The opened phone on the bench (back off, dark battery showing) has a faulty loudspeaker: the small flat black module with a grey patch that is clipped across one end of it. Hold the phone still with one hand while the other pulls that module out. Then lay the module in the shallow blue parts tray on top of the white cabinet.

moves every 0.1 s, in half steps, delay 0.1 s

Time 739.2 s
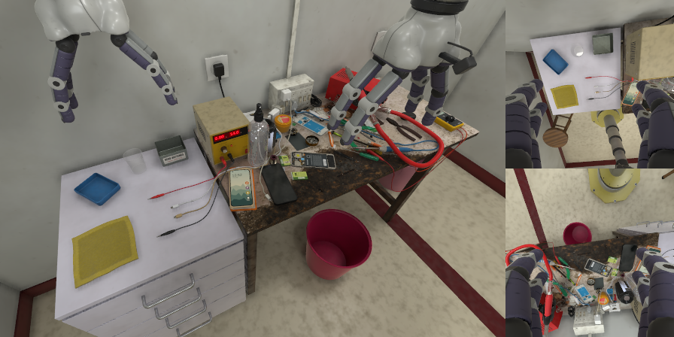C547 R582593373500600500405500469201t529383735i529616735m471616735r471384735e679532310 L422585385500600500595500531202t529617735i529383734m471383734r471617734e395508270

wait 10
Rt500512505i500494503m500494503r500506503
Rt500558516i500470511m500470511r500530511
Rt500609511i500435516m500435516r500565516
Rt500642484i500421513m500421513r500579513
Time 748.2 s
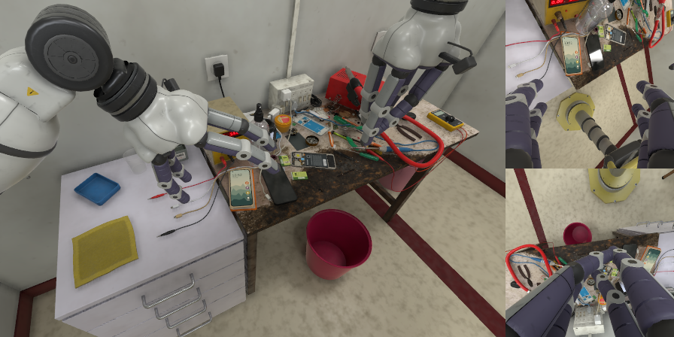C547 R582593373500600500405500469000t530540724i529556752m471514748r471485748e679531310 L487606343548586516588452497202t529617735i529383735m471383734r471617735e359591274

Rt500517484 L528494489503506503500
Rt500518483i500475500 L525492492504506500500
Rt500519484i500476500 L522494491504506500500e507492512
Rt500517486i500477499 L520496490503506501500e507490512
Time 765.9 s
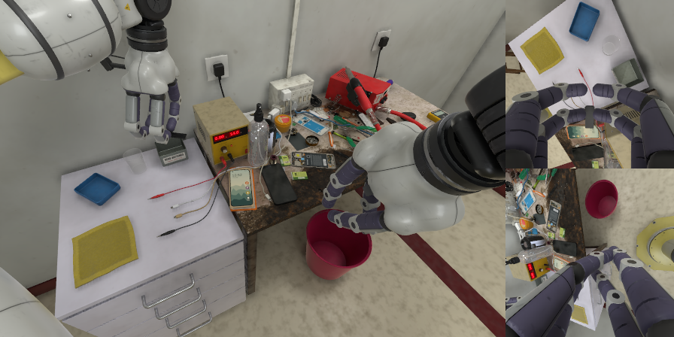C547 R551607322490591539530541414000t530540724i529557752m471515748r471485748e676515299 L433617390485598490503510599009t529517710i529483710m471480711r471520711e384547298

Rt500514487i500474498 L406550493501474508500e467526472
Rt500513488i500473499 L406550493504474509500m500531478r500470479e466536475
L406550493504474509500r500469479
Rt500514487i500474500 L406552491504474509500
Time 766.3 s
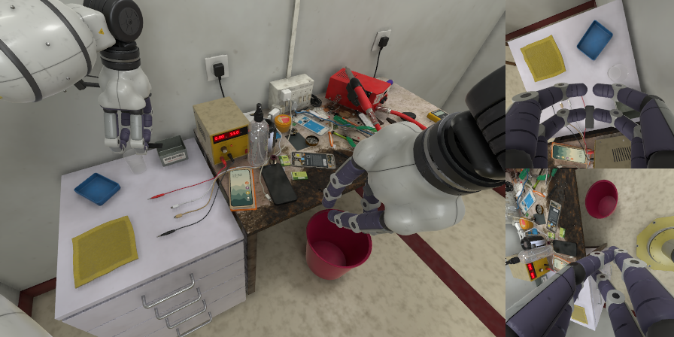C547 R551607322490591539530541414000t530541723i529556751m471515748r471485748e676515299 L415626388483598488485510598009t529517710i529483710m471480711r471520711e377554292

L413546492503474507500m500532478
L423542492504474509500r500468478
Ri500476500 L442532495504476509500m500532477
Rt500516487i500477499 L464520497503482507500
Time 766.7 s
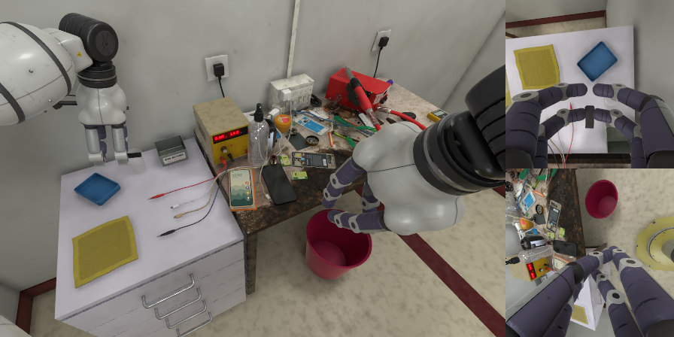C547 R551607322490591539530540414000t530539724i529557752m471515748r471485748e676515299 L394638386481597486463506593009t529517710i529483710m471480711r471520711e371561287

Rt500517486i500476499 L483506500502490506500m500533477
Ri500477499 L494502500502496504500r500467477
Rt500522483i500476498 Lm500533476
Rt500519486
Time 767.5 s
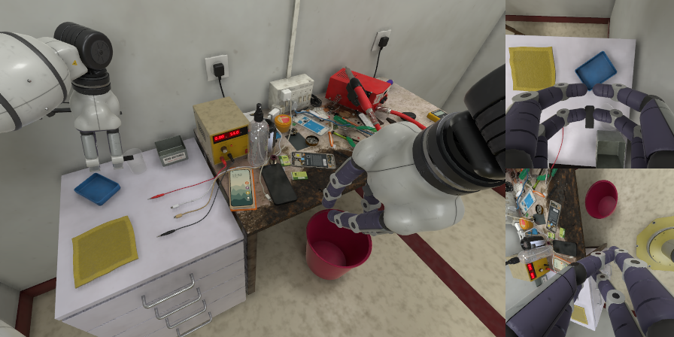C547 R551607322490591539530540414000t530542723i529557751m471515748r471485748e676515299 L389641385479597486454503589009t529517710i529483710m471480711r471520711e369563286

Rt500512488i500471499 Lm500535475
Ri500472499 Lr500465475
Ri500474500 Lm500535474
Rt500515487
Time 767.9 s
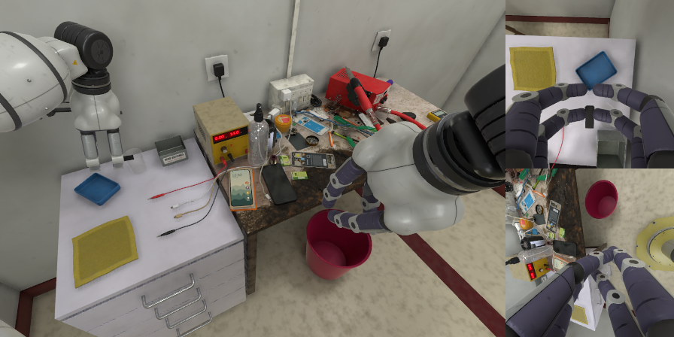C547 R551607322490591539530540414000t530540723i529555752m471515748r471485748e676515299 L389640385479597486454503589009t529517710i529483710m471480711r471520711e370563286

L497500499m500536473
Ri500476499 L490508496r500464474
Rt500518484i500477499 L478520487
Rt500516487i500475498 L456534477e479514470
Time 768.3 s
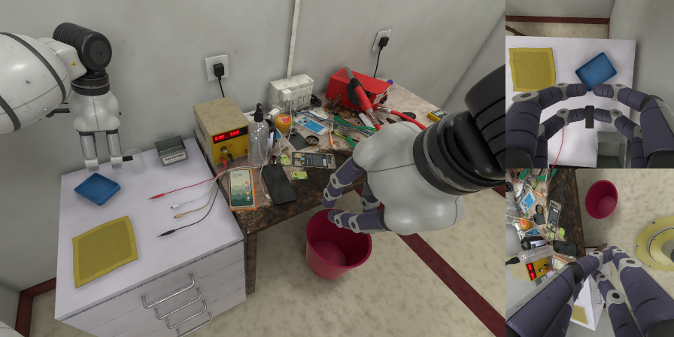C547 R551607322490591539530540414000t530539724i529557752m471515748r471485748e676515299 L388641385479597486454503589009t529517710i529483710m471480711r471520711e369563285

Rt500515488i500476498 L440542468e472526462
Rt500515488i500475499 L433546467e468532453
Rt500516486i500475499 L434552466e469538456
Rt500514487 L442560469r500464473e475538465
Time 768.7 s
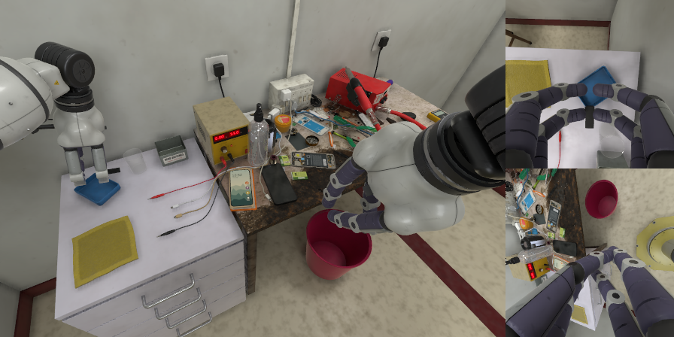C547 R551607322490591539530540414000t530540723i529557752m471515748r471485748e676515299 L375650379479597485454503589009t529517710i529483710m471480711r471520711e364568278

L451564475
Ri500474500 L468556485
Rt500515486 L484542492e490528487
Rt500515487i500475499 L495526498e495524498
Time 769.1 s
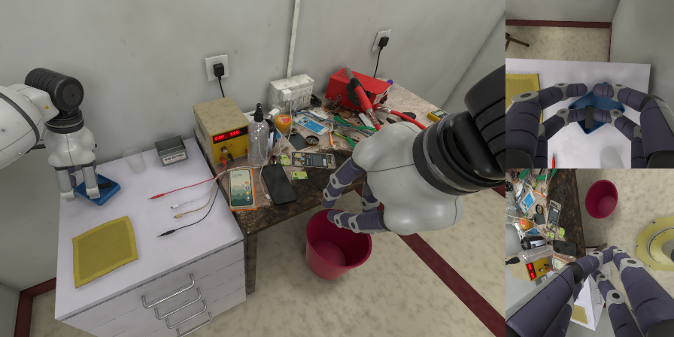C547 R551607322490591539530540414000t530538724i529558752m471515748r471485748e676515299 L366663374479597485454504589009t529517710i529483710m471480711r471520711e359575271

Rt500523480i500476499 L497518499e498512501
Rt500520484 L500512500
Rt500516487i500476498 L502510499
Rt500516487i500475498
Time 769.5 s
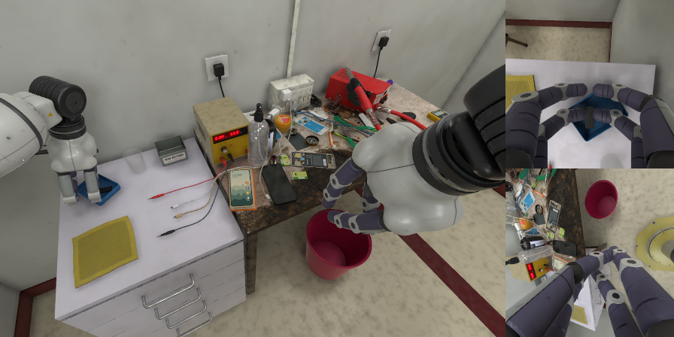C547 R551607321490591539530540414000t530540723i529558752m471515748r471485748e675515299 L366666374479597485454504589009t529517710i529483710m471480711r471520711e359578271

Rt500521482i500475498
Rt500516487i500474498
Rt500513489
Rt500513489i500473499 Lt500507500i500493500m500530475r500470475
Rt500513488 Lm500528475r500472475
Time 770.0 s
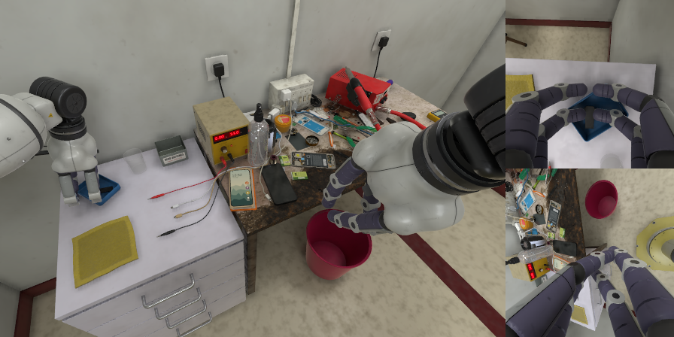C547 R551607322490591539530540414000t530541723i529557751m471515748r471485748e676515299 L366667374479597486454503589009t529517710i529483710m471480711r471520711e359579271

Ri500474500 Lm500527476r500473476
Rt500513487 Li500497500m500527478r500474479
Lm500527480
Rt500515487i500476500 Lm500526481r500475483
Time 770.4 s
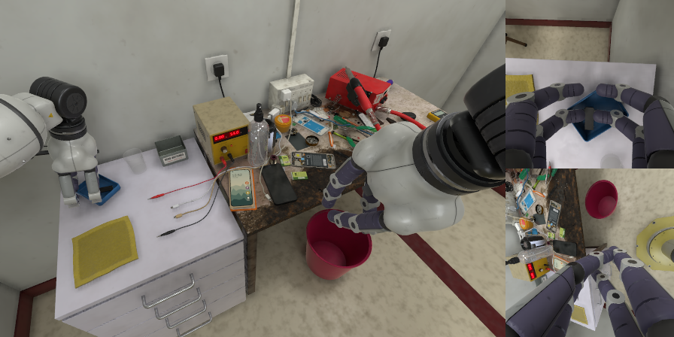C547 R551607322490591539530540414000t530540723i529557752m471515748r471485748e676515299 L366667374479597486454503589022t529524710i529476710m471479708r471520707e359579271

Ri500477499 Lm500526482r500476484
Rt500516487i500475499 L500496500m500526482r500477485
Rt500518486i500476499 L500488500m500525483r500478487
Rt500522483i500476499 L505474502r500479488
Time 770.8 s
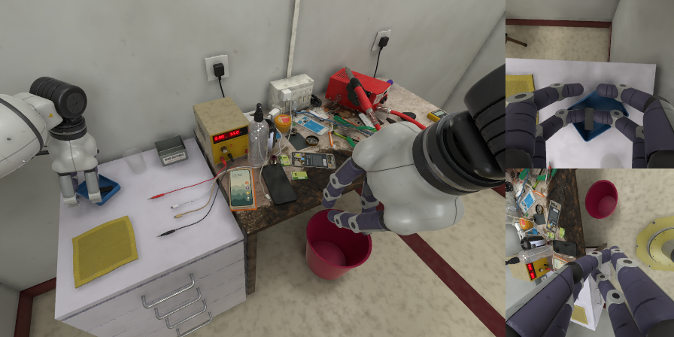C547 R551607322490591539530540414000t530536726i529559752m471515748r471485748e676515299 L366667374479597486454503589024t529525710i529475710m471478708r471520706e359579271

Rt500523483i500476498 L513462506m500524484r500479489
Rt500522484 L527444513m500523485r500480490
Rt500516488i500476497 L539436521r500481490
Rt500515487i500472497 L552436528m500521487r500481490
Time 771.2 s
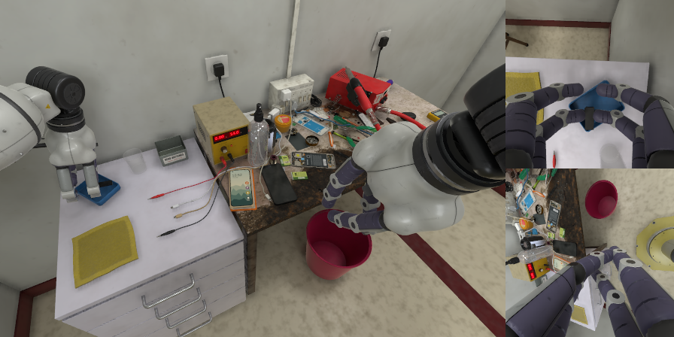C547 R551607322490591539530540414000t530540724i529559752m471515748r471485748e676515299 L368661375479597486454503589024t529525710i529475710m471479708r471520707e359577272

Ri500472498 L563444533m500520489r500481490e530460548
Rt500514487i500470498 L568452535m500518492r500481489e533460549
Ri500472499 L566456534m500513496e535460548
Ri500470499 L552464527m500502505r500482486
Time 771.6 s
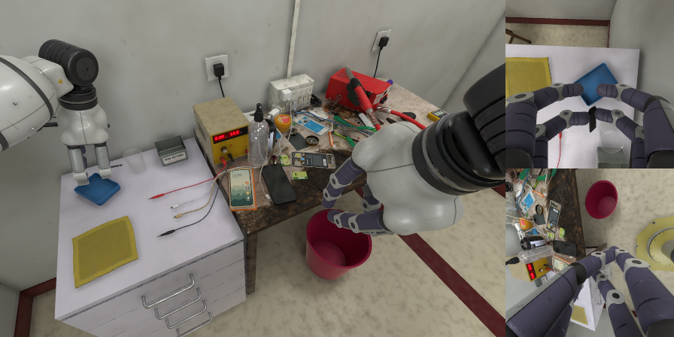C547 R551607322491591539530540414000t530543722i529557751m471515748r471485748e675514299 L381647381479597486454503589024t529525710i529475710m471493695r471522712e365569280

Rt500514487i500472500 L538472519m500494506r500491491
Rt500514486i500471500 L519484510m500485510r500503499
Ri500473500 Lm500484510r500510505
Lm500486509r500511506
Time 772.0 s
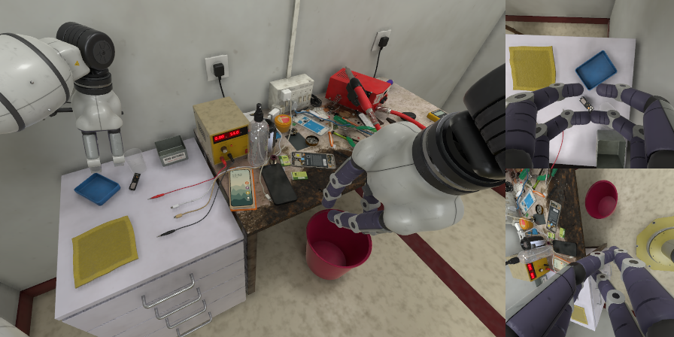C547 R551607322491591539530540414000t530541723i529558752m471515748r471485748e675515299 L390640386478597486454503589023t529524710i529475710m471489702r471513704e369564286

Rt500517485i500475499
Rt500517486i500474498 Lr500503501
Rt500519485i500476498 Lt500502500i500498500m500497501r500504501
Rt500517486i500475498 L503500497502490499500m500497500
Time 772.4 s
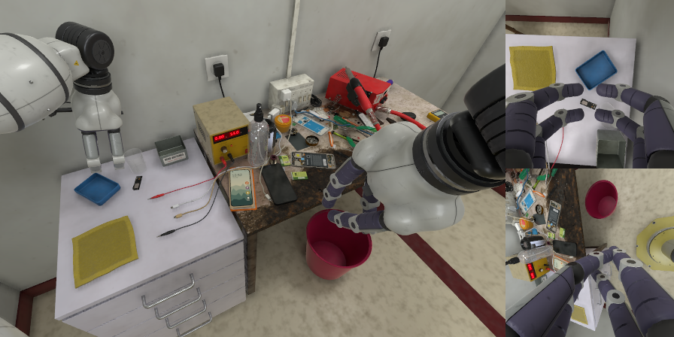C547 R551607322490591539530540414000t530540724i529557752m471515748r471485748e676515299 L390640386479597486454503589024t529525710i529475710m471476710r471524710e369565286

Rt500514489i500473498 L507500491502478499500t500502500
Rt500512489i500473499 L510502487504470498500
Rt500513488 L513506488504466498500
L514506492503464497500
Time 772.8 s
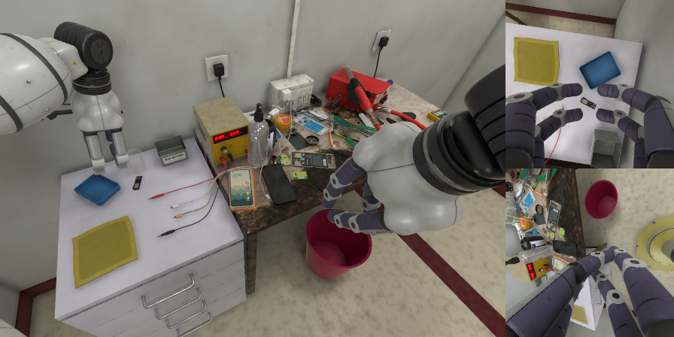C547 R551607322490591539530540414000t530541723i529557751m471515748r471485748e676515299 L391641384481597485443502582027t529527710i529473710m471473710r471527711e369565285

Ri500473500 L517506493503462497500
Rt500514487 L515506494501462497500
Ri500473500 L515508494502462499500
Ri500474499 L516510498501464497500e502498504
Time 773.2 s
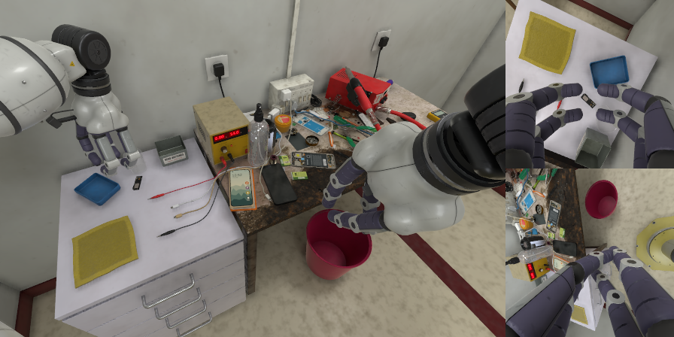C547 R551607322490591539530540414000t530540724i529558752m471515748r471485748e676515299 L394642382486598483425501566028t529527710i529473710m471473710r471527711e368566285

Rt500516487i500475499 L517510500499464498500e504496505
Rt500517486i500477499 L516510502499464498500e505496507
Rt500521483i500476499 L514514503500464500500
Rt500521484i500476498 L514516503500464500500
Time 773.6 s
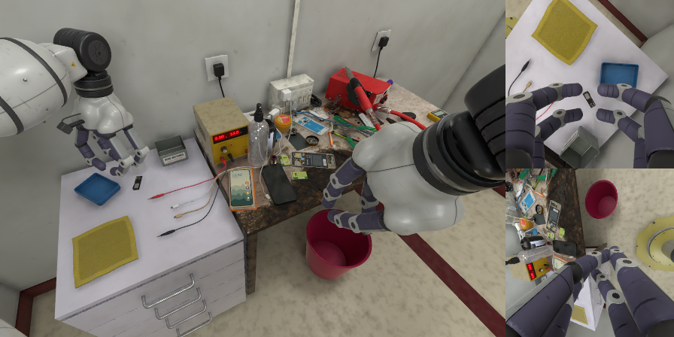C547 R551607322490591539530540414000t530536726i529559752m471515748r471485748e675514299 L398644382492598480408501540028t529527710i529473711m471473710r471527711e369566286

L515518505500464500500
Rt500520485 L514522507499464498500
Rt500514489i500473497 L512528508497464499500
Rt500512489i500473498 L510534509498464501500
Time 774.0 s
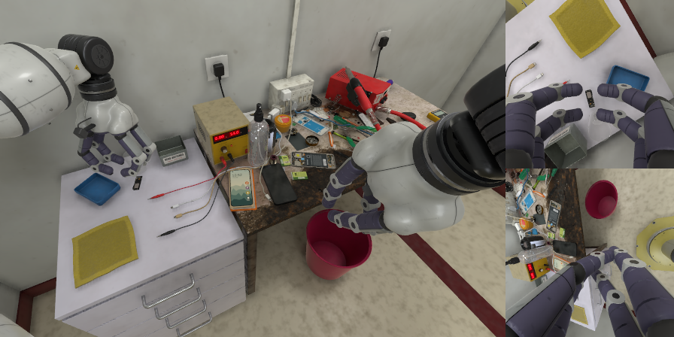C547 R551607322490591539530540414000t530542723i529558751m471515748r471485748e675514299 L402648383498598478401501513028t529527710i529473711m471473710r471527711e370567288

Ri500472499 L508538510498464501500
Ri500471499 L506544509498468501500e503510507
Rt500513488 L504548509497474499500e505506507
Ri500474500 L501542508500486500500
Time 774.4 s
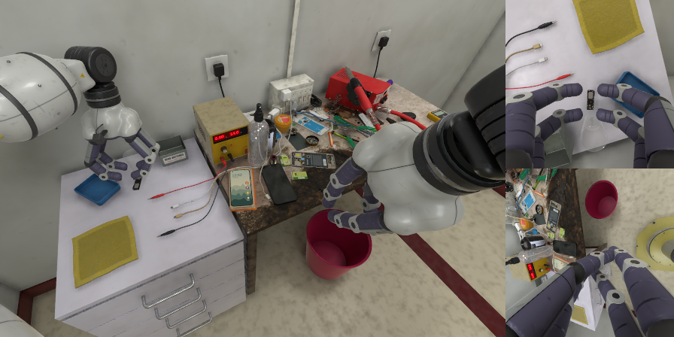C547 R551607322490591539530540414000t530541723i529556751m471515748r471485748e676514299 L404656385503597476401500487028t529527710i529473711m471473710r471527711e371569291

Rt500514487 L497530508502494499500
L497516503
Rt500515487i500475500
Ri500477499
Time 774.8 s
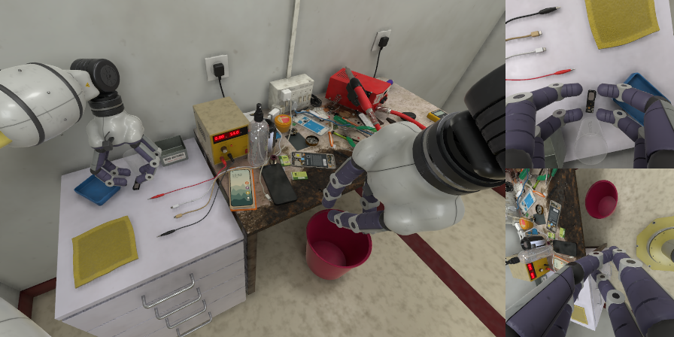C547 R551607322490591539530540414000t530539724i529557752m471515748r471485748e676515299 L403663386505597476402500480028t529527710i529473710m471473710r471527711e372571292

Rt500516487i500475499
Rt500518485i500475498 Lt500499500
Rt500516488 L502506499500504500500t500496499i500505498m500505498r500494498
Rt500516487i500476498 L501512497500508500500t500497500i500503500m500503500r500497500
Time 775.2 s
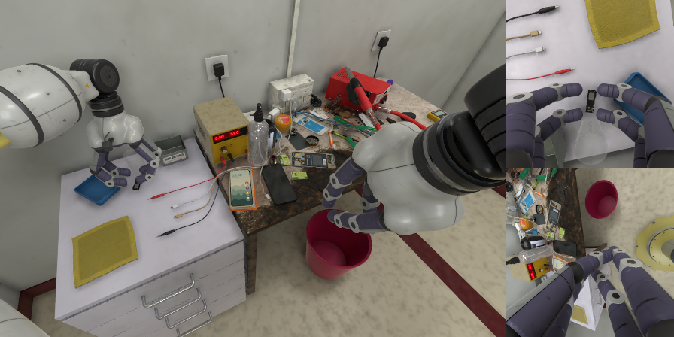C547 R551607322490591539530540414000t530539724i529557752m471515748r471485748e676515299 L403663386505597476402500480028t529527710i529473710m471473710r471527711e371571292

Ri500474498 L501518497t500495498i500508497m500508497r500492497
L500522500t500501501i500499501m500499501r500500501
Rt500515487i500474499 L498522501t500497498i500506497m500506497r500493497
Rt500516486i500473499 L498520501t500502502i500497502m500497502r500503502
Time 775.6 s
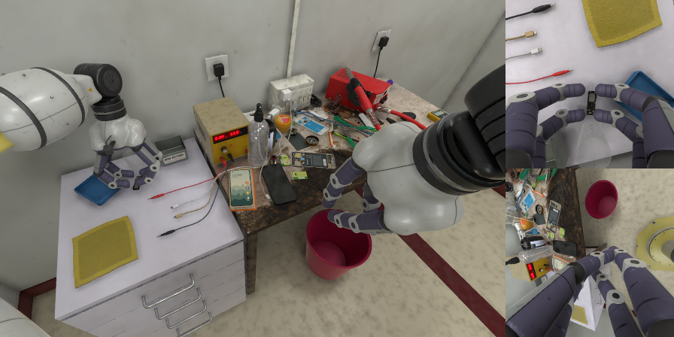C547 R551607322490591539530540414000t530541723i529556751m471515748r471485748e676515299 L404666386504597476401500483017t529522709i529479709m471479709r471521709e371572292

Ri500473500 L500516500t500501501
Rt500516485i500473500 L500512500
Ri500473499 L500508500
Rt500514487i500474499 L500506500r500501500
